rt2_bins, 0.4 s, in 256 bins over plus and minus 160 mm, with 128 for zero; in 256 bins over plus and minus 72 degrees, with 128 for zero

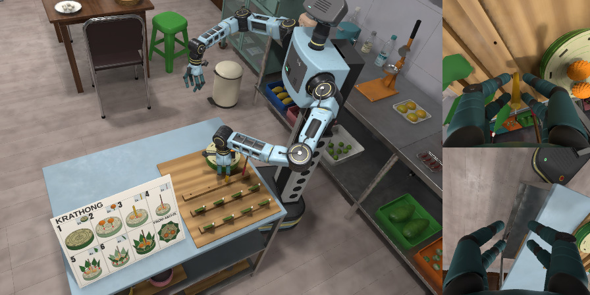R 516 -262 953, 5 17 -98, -59 80 11, 36, tips 19 -26 131, 19 26 131, -19 26 131, -19 -26 131. L 447 271 909, -13 3 -99, -22 -98 0, 18, tips 19 17 131, 19 -17 130, -19 -17 130, -19 17 130. Base. Camera 749 1115 2076, -20 -63 -75, -98 18 11

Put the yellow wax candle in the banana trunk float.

0 128 128 128 128 128 128 173 128 128 128 128 128 128 128 128 128 128 128 128 128 128 128 128 128 128 209 128 131 129 128 123 130 128 128 128 128 128 128 128 128 128
